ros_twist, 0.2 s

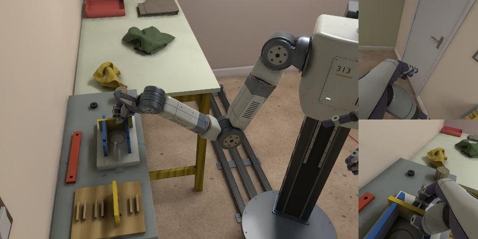R 265 -713 63, 25 -44 -86, -78 -62 9, 8, tips 18 37 123, 22 62 124, 5 59 122, -10 40 66, -21 39 60. L 434 -47 358, 36 -75 -56, -91 -42 -2, 96, tips 15 12 123, 21 -106 124, 4 -106 125, -13 -107 122, -28 -104 102. Base. Camera 999 -171 811, -71 -29 -64, -38 92 1

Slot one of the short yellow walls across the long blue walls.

right_twist: {linear: {x: -0.009, y: 0.009, z: 0.046}, angular: {x: 0.00, y: 0.00, z: 0.00}}
right_gripper: {position: 0.010}
right_thumb: {thumb_x: 0.001, thumb_y: -0.014, thumb_z: 0.001}
right_index: {index_x: 0.000, index_y: 0.013, index_z: 0.001}
right_middle: {middle_x: 0.000, middle_y: 0.012, middle_z: 0.001}
right_ring: {ring_x: 0.000, ring_y: 0.000, ring_z: 0.000}
right_little: {little_x: 0.000, little_y: 0.000, little_z: 0.000}
left_twist: {linear: {x: 0.000, y: 0.000, z: 0.000}, angular: {x: 0.00, y: 0.00, z: 0.00}}
left_gripper: {position: 0.096}
left_thumb: {thumb_x: 0.000, thumb_y: 0.000, thumb_z: 0.000}
left_index: {index_x: 0.000, index_y: 0.000, index_z: 0.000}
left_middle: {middle_x: 0.000, middle_y: 0.000, middle_z: 0.000}
left_ring: {ring_x: 0.000, ring_y: 0.000, ring_z: 0.000}
left_little: {little_x: 0.000, little_y: 0.000, little_z: 0.000}
cmd_vel: {linear: {x: 0.000, y: 0.000}, angular: {z: 0.00}}
